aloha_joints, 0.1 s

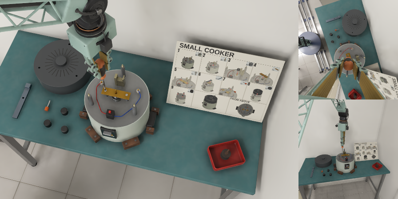R joints 29 32 94 1 53 -94, 725 -376 1122, 2 1 -100, 90 -43 1, 32. Torso joints 146. Base. Camera 168 -679 2141, 43 10 -90, 24 -97 0
[0.503, 0.556, 1.648, 0.023, 0.927, -1.640, 0.18, 0.146, 0.000, 0.000, 0.000]

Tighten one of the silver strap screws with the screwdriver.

[0.503, 0.559, 1.642, 0.025, 0.936, -1.907, 0.00, 0.146, 0.000, 0.000, 0.000]
